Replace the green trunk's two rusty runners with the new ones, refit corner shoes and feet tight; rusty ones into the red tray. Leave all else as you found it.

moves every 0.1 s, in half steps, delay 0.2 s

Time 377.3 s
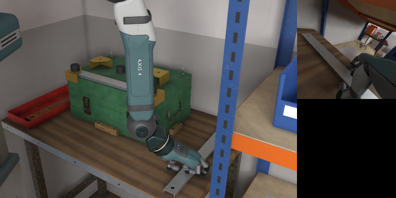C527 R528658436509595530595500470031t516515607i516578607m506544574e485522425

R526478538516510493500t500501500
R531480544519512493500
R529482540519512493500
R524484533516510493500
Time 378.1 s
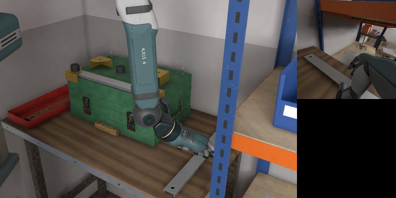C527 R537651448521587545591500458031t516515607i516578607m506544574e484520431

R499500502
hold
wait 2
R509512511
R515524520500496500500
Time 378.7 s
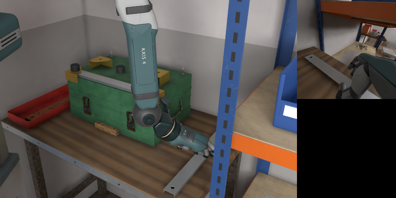C527 R537651448521587545591500458031t516515607i516578607m506544574e484520431

R513530522
R510530513
R505528507
R500522503
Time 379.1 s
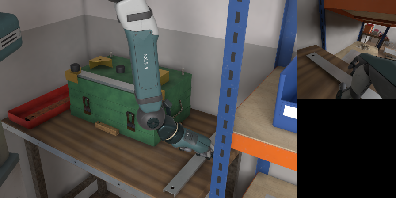C527 R539656452520587546592500460031t516515607i516578607m506544574e483526433

R500516500
R498512499500500500500
R500508500
Rm500500501
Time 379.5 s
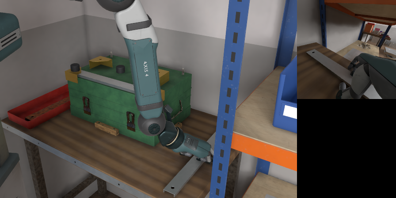C527 R539660452520587546592500460031t516515607i516578607m506544574e483530433

hold
R498504499t500501500
hold
hold
Rt500504499i501495500
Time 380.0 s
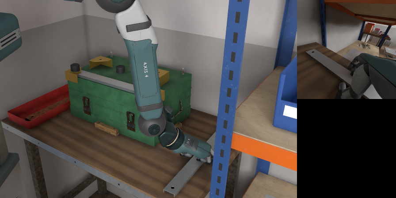C527 R540660452520587546592500460030t516516607i516578607m506543573e483530433

hold
Rt500506499i500495500
Ri500495500
Rt500503500i500495500
Rt500497500i501495500
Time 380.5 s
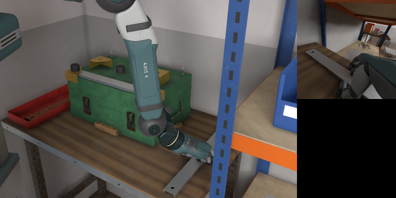C527 R540660452520587546592500460023t516520606i517573607m506543573e483530433

Rt500499500i500499500
Rt500504499i501496498m500500499
Rt500510498i501492496m500500497
R499504504t501510498i502491496
Rt501511497i502489496m500500497
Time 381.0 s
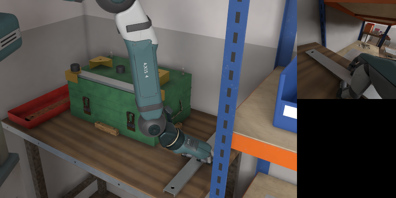C527 R540660452520587546592500460021t517521606i517569607m506544573e483530433

Rm500500497
R497502503m500500497
Rm500500497
hold
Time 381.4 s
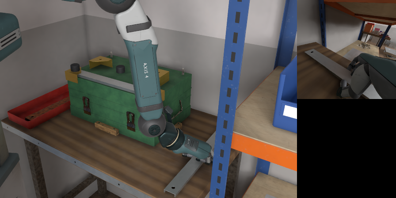C527 R540660452520587546592500460020t517522606i517569607m506544569e483531433

Rt500510497m500500497
hold
hold
R500496500m500501498
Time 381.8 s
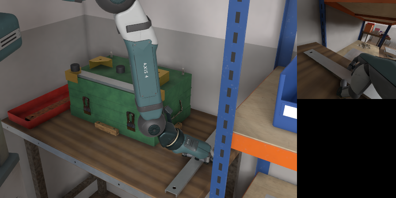C527 R539660452520587546592500460019t517522606i517569607m506544565e483531433

R500488500
R500480500t500508497i501490496
R499474502t501504498i501493498m500501499
R499460502t501503498i501494498
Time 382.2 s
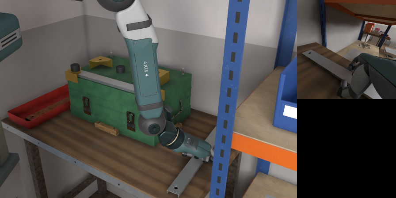C527 R539658452520587546592500460020t516523607i517569608m506545563e483528433

R502446501t501504498i501493498
R500444500t500505498i501492497
R500454500t500506498i502491497
R500472500t500507498i502489496
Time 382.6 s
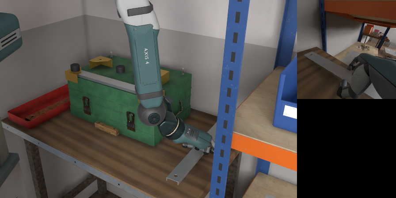C527 R539649452520587546592500460020t517523606i517570608m506545562e484519433

Rt501509497
Ri502488495
hold
hold
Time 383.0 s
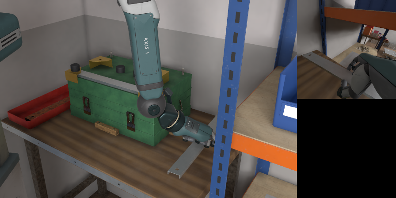C527 R539646452520587546592500460020t516523607i517569608m506545562e484515433

R500470500
R500438500
R502408501
R499394502
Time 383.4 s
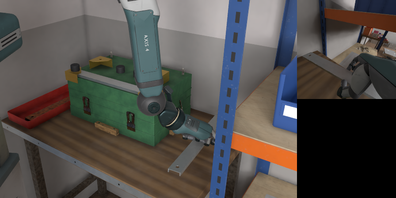C527 R539640452520587546592500460020t516523607i517569608m506545562e484509433

R500386503
R500384503
R500384503
R496386507498498499500
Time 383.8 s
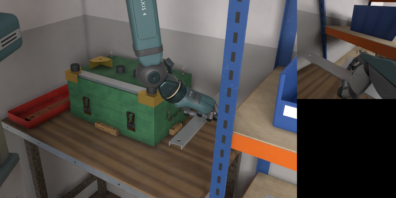C527 R539617452520587546592500460020t516523607i518569608m506545562e479488433

R488392524494490500500
R478404544492482501500
R470428564487474500500
R463456578484468500500
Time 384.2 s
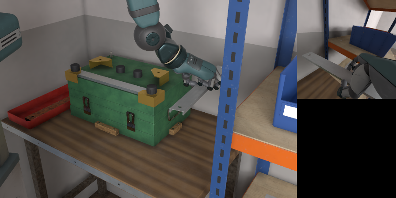C527 R537595456517588544594499466020t516523607i518569608m506545562e469468433

R460474584483464499500
R459480586483464499500
R459482583483464499500
R459482583484464497500
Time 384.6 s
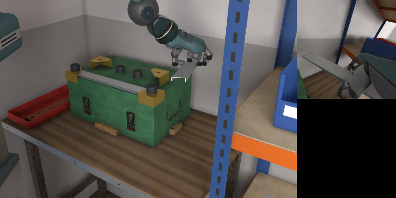C527 R529588472508593536599495491020t516523607i518569608m506545562e462462440

R459482583486464498500
R458482585486464498500
R459482583485464496500
R459482583485464496500
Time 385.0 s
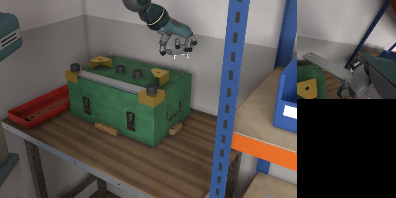C527 R520585488501596526598494517020t516523607i518569608m506545562e456458447

R459482583485464496500
R456482583487464494500
R457482582487466494500
R457482582487466494500
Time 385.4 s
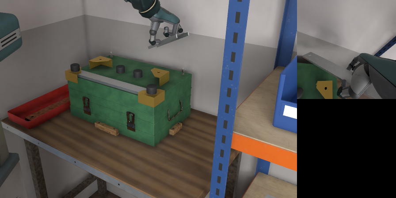C527 R512582504500599516590493543020t516523607i518569608m506545562e450457454

R458482585487464494500
R456482583488464493500
R456482583488464493500
R456480583488464493500
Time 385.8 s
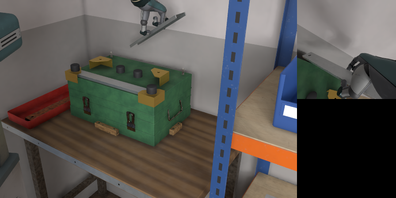C527 R503578520502600506576495565020t517523607i518569608m506545562e445456460

R456480583488466493500
R455482585488466493500
R457490582489466491500
R459502573491470492500
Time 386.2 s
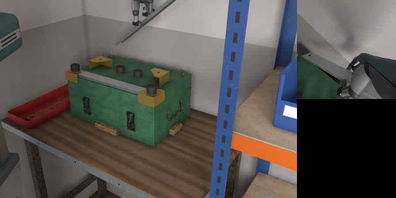C527 R495575537507600498557498582020t517523607i518569608m506545562e440458466

R472520549494480495500
R485532524497490497500
R495524506
R499508502
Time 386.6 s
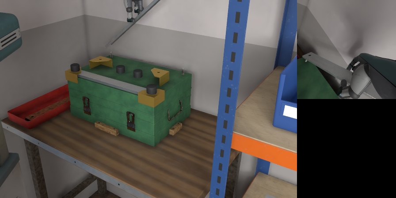C527 R490578547512599494543501590020t517523607i518569608m506545562e439462473

hold
hold
hold
hold
hold
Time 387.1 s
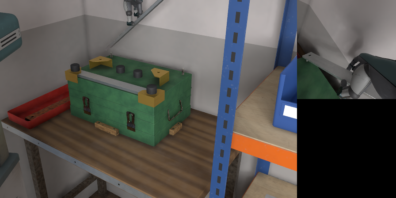C527 R489579548512599494543500590020t517523607i518569608m506545562e439463473

R500516500502502501500
R503532500502504501500
R504536498502504501500
R504528498
R504524495502502501500
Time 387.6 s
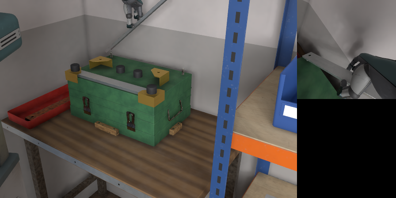C527 R490584548511599495544500590020t517523607i518569608m506545562e440466475

R508526494502504501500
R515532489502506501500
R519534487
R517536486500504500500
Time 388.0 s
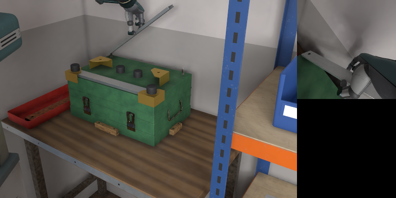C527 R491590547510599495547499588020t517523607i518569608m506545562e443470476

R515536489500504500500
R513538490500504500500
R512536492500504500500
R509530492
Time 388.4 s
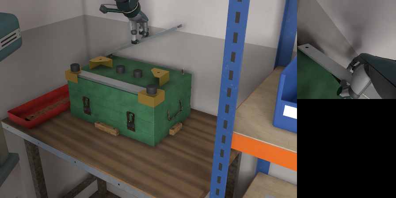C527 R494598544509599495549500587020t517523607i518569608m506545562e446476478

R507526495500502500500
R505524497500502500500
R504526495
R503526497500502500500
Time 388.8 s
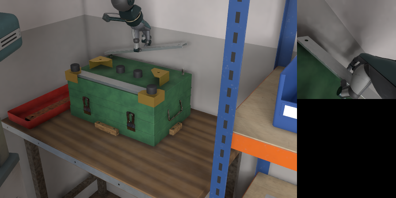C527 R496604543509599495551500586020t517523607i518569608m506545562e448480479

R503524497
R503524497
R503520497
R501512498
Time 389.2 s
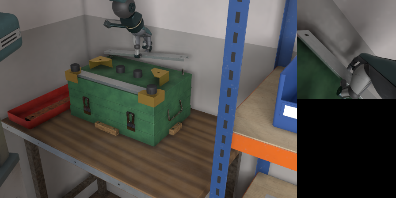C527 R497610543509600495552500586020t517523607i518569608m506545562e450485480

hold
hold
hold
hold
hold
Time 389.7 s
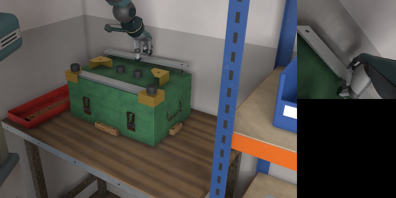C527 R497612542509599495552500586020t517523607i518569608m506545562e450486481

hold
R501500498
R501502498
R501506498
R500510500
R500508500
hold
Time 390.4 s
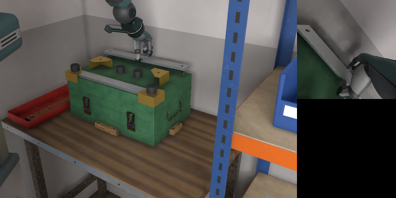C527 R497613542509599495552500585020t517523607i518569608m506545562e450487481

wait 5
R501496498
R501490498
R501496498
R500506500
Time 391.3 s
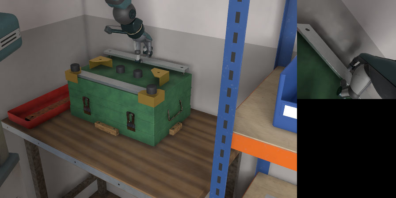C527 R497613542509599495552500585020t517522607i518569608m506545562e450487481

hold
Rt501510496i501490496
R500502500
hold
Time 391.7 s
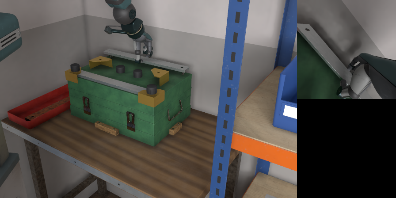C527 R497613542509599495552500585020t517522607i518569608m506545562e450487481

hold
hold
R501502498
hold
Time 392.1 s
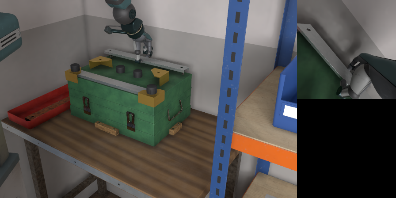C527 R497614542509599495552500586020t518523607i517569608m506545562e450487481

hold
R501496498498498499500
R500490500
R502496501
R500504500500498497500
R501508498
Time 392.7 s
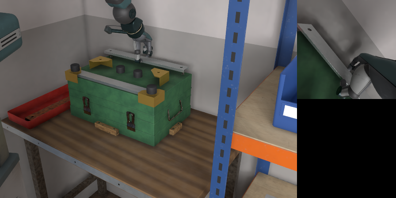C527 R497613542509599494551500586020t518522607i517569608m506545562e450487481

hold
Rt499510496
R500502500
hold
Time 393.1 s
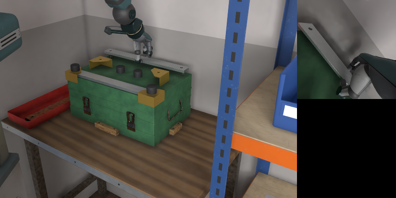C527 R497613542510599495550500586020t518523607i517569608m506545562e450487481

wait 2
R500496500
R500492500498498499500
R500498500
R500506500498498499500
R500508500
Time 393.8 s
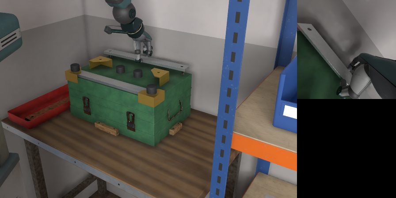C527 R497613542511599494549500587020t518523607i517569608m506545562e450487481

hold
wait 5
R500496500t498510496
R500492500
R500498500
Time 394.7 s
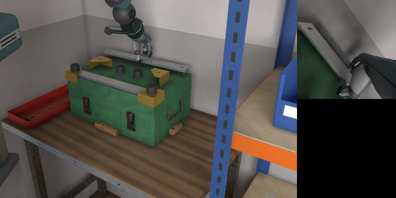C527 R497613542511599494549500587020t518523607i517569608m506545562e450487481

R498506499
R500508500
hold
hold
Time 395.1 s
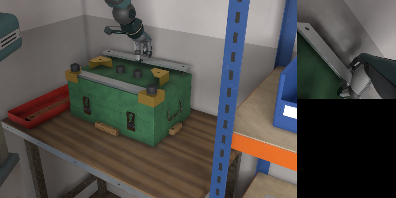C527 R497614542511599494549500587020t516523607i517569608m506545562e450487481

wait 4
R500500497500502500500
R503496497502504501500
R505496497502508504500
R507496498503510505500
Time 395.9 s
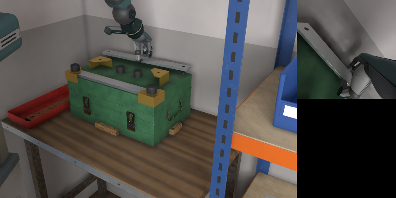C527 R497613542510599494550500587020t516523607i517569608m506545562e450487481

R504498498502508504500
hold
hold
hold
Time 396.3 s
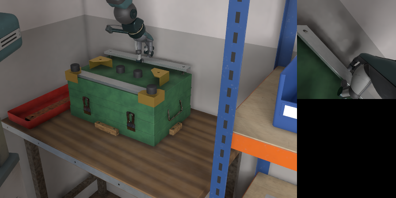C527 R498613542507600495554500584020t516523607i517569608m506545562e451487480

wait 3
R501500498500502500500
R501500498502502501500
R501504498502502501500
R500506500
hold
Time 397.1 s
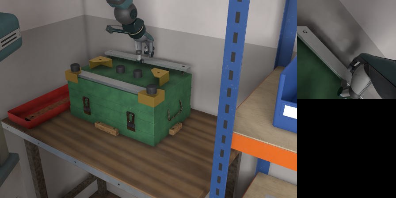C527 R498614542507600496555500583019t516523607i517569608m506545562e451487480

hold
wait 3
Rt502510495i502489496
hold
hold
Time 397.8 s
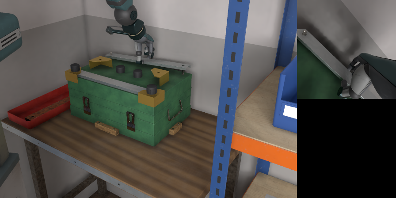C527 R498614542506600496555500583019t516523607i517569608m506545562e451488481

hold
R500502500
R501504498
R501506498
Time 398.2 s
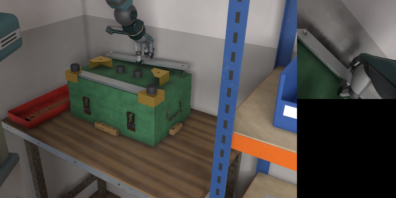C527 R498615542506600496555500583019t516523606i518569608m506545562e451488481

R501506498
hold
hold
hold
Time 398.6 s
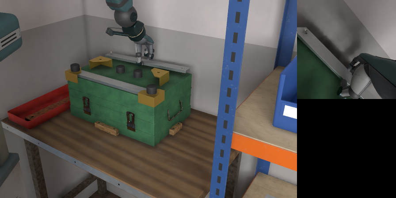C527 R498616542507600496555500583019t516523606i518569608m506545562e451489481

R500506500
R500512500
hold
R501502498
hold
